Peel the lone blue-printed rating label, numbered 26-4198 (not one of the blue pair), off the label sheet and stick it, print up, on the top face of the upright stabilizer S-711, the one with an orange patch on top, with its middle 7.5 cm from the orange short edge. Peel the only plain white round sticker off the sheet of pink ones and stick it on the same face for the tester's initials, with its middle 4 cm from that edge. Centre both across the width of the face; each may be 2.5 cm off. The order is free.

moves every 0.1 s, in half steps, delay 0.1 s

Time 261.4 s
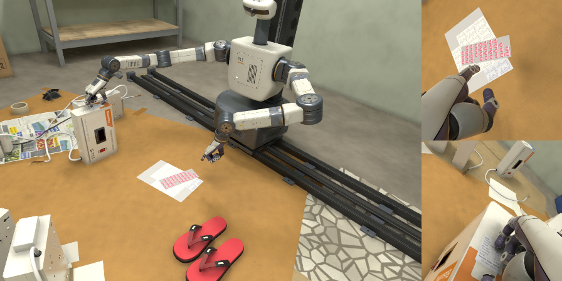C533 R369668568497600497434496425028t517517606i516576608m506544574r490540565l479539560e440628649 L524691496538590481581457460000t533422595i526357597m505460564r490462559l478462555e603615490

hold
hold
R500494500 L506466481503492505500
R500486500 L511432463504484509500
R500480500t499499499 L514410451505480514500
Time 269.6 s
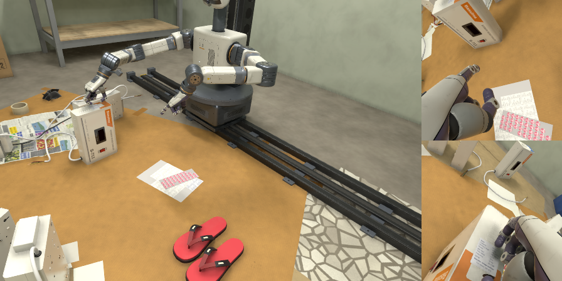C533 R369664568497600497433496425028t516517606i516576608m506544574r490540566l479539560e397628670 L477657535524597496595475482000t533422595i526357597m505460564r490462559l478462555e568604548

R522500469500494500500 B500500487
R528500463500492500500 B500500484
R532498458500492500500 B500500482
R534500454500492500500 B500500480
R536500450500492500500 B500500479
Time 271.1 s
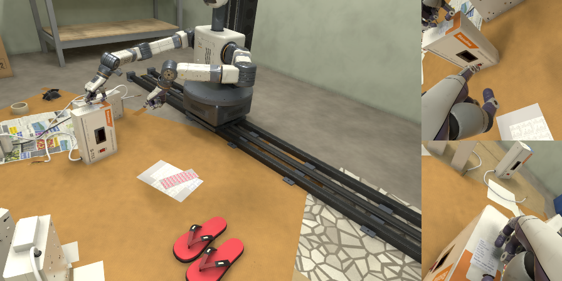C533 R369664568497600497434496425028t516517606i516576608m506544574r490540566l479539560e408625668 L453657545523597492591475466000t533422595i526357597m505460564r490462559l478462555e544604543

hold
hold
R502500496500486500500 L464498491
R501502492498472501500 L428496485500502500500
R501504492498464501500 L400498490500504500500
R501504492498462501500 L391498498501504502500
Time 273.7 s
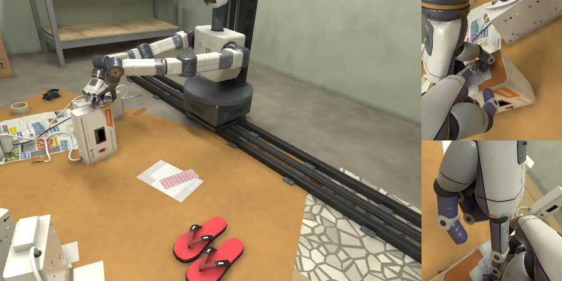C533 R370667565498600493476493403028t516517606i516576608m506544574r490540566l479539560e410626666 L392661557520597491589478459000t533422595i526357597m505460564r490462559l478462555e479609576

hold
Li501500500
hold
Li502501500
L503502500
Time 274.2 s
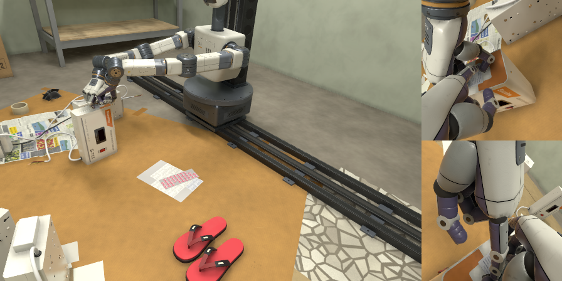C533 R370667565498600493476493403028t516517606i516576608m506544574r490540566l479539560e410626666 L392662557520598491589478459000t533422595i527356597m505460564r490462559l478462555e479609575

R501500502 L503504500i501501501
R501500504 Li500500501
R502500506 Li499500501
R501500509t501500500 Li498501502
R503500508 Li497501502
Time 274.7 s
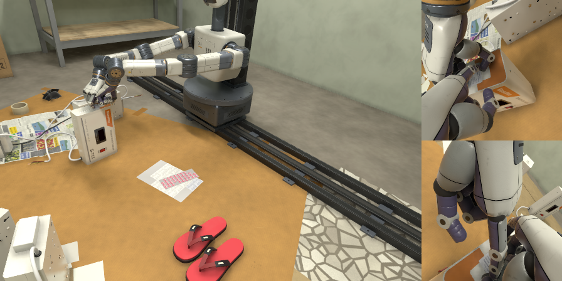C533 R370667566498600493476493403028t516517607i516576608m506544574r490540566l479539560e409627667 L393662557520598491589478459000t533422595i528356597m505460564r490462559l478462555e480610575

R501500509 Li498501501
R502500506 Li501500500
Rt499500500 Li502498497
R501500502 Li502496495
hold
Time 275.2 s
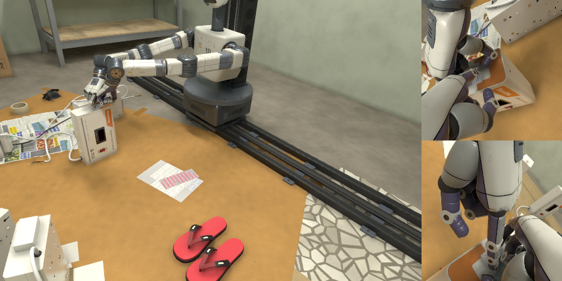C533 R371667567498600493476493403028t517517607i516576608m506544574r490540566l479539560e408628669 L393662557520597491588478459000t533422595i526358599m505460564r490462559l478462555e480610575

hold
L500498500
R499498496 L498494497
R499498491 L498488494
R499496488 L500488493
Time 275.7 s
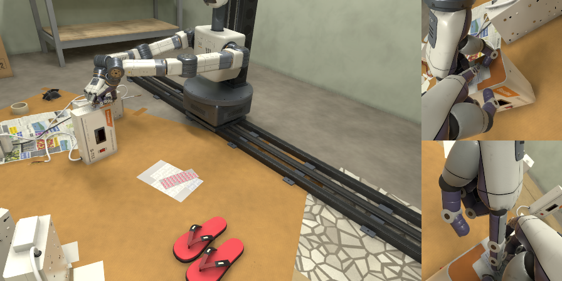C533 R371667567498600493476493403028t516517607i516576608m506544574r490540566l479539560e408628669 L392662557520597491588478459000t533422595i527356597m505460564r490462559l478462555e479609575

R499498488 L499492491
R498500487 L498498494
R498502490
R499502496
R501502502 L500502500
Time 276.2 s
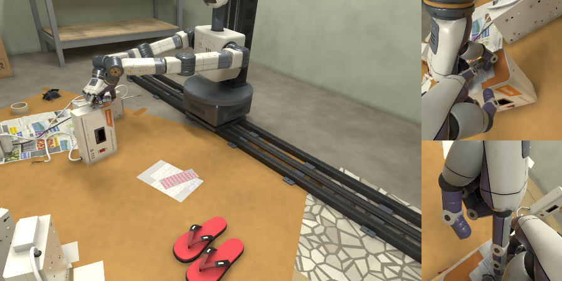C533 R370666564498600493476493403028t516517607i516576608m506544574r490540566l479539560e410626665 L392660555520597491588478459000t533422595i527356597m505460564r490462559l478462555e477609578

R500502507 L501504502
R501502509 L501504502
R502502506 L501504502
R502504506 L500506503
R502504506 L500506503
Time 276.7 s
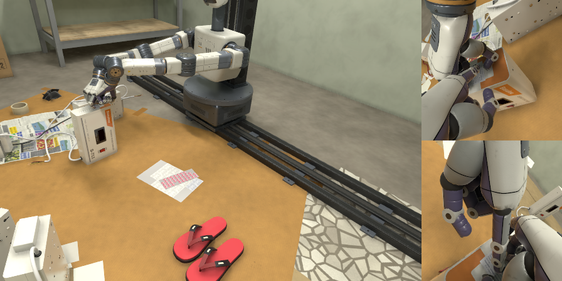C533 R371667566498600493476493403028t516517607i516576608m506544574r490540566l479539560e409627667 L392661556520597491588478459000t533422595i527356597m505460564r490462559l478462555e478609577

R502504506 L500506503
R501502504 L500506503
R501502504 L501506502
L501504502
Rt501500500
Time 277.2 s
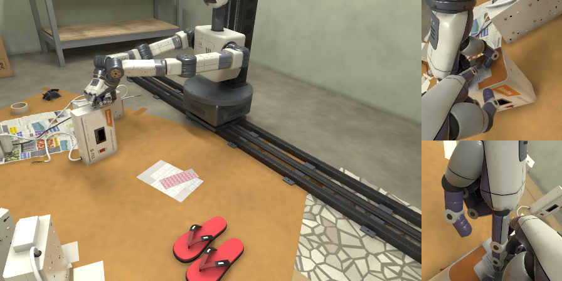C533 R371667567498600493476493403028t516517607i516576608m506544574r490540566l479539560e408628669 L392662556520597491588478459000t533422595i527356597m505460564r490462559l478462555e479610576

hold
hold
L503504505
R500500500 L506508508
L505512507
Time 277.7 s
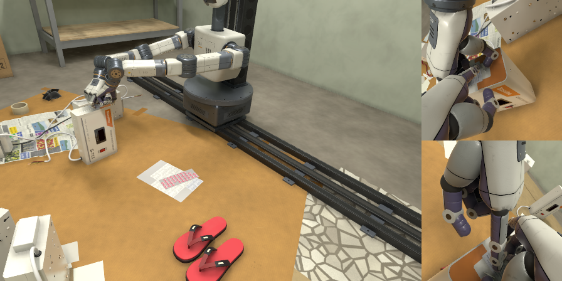C533 R371667567498600493476493403027t516518606i516576608m506544574r490540566l479539560e408628669 L393663557520597491588478459000t533422595i527356597m505460564r490462559l478462555e479610575

L502510503
L502508499
L502504499i500497495
R501500502t500499500 L501504502
Li501495493
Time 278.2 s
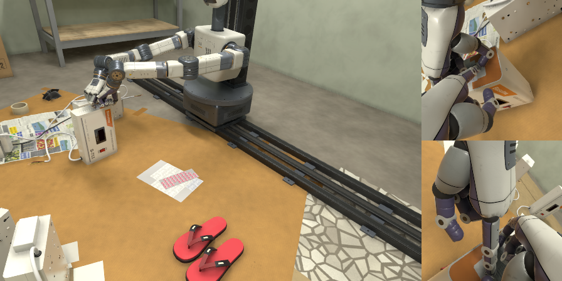C533 R371667567498600493476493403028t517518606i516576608m506544574r490540566l479539560e408628669 L393665557520597491589478459000t533422595i527356596m505460564r490462559l478462555e481611573

R501500504 L501504502i501496495
R501500504t499500500 Li501499499
R501500504 L500504500i500503504
R502500503 Li500504505
R501500504 L501502502
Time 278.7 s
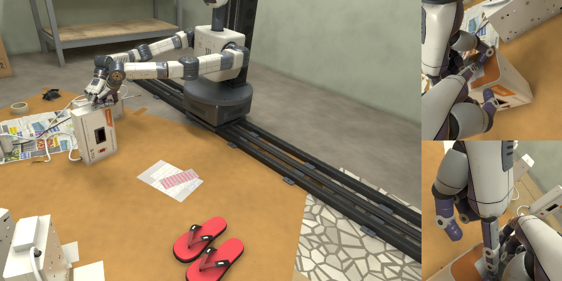C533 R371667568498600493476493403028t516517607i516576608m506544574r490540566l479539560e407629670 L394666558520597491589478459001t533422595i527353593m505460564r490462559l478462555e482612572

R501502504 L501502502i499503503
R502502506 Li499504504
R502500506 L500504500i499505505
R500500507 Li499505506e500494500
R502500506 L503504500i500505505
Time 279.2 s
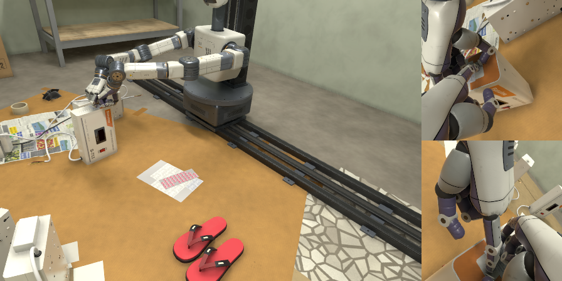C533 R371667569498600493476493403028t516517607i516576608m506544574r490540566l479539560e406629672 L393666558520598491589478459000t533422595i526357596m505460564r490462559l478462555e482612572

R503502508 Li500505505
R503500508 Li500504504
R500500507 Li501503504
Li501502504
Li502502503
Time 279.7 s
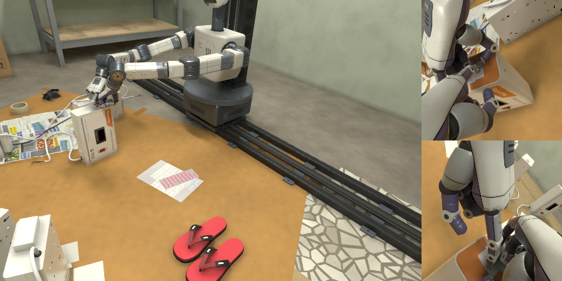C533 R372667571498600493476493403028t516517607i516576608m506544574r490540566l479539560e405630674 L394666558519598491589479459000t533422595i526357598m505460564r490462559l478462555e483611571

Li501502502
Li501501501
R499494498t500494508i499510512 L500500500i500500499
R499484496t500490515i499510516 L500490497i500500499
R499476491t502488515 L501480494i499499498
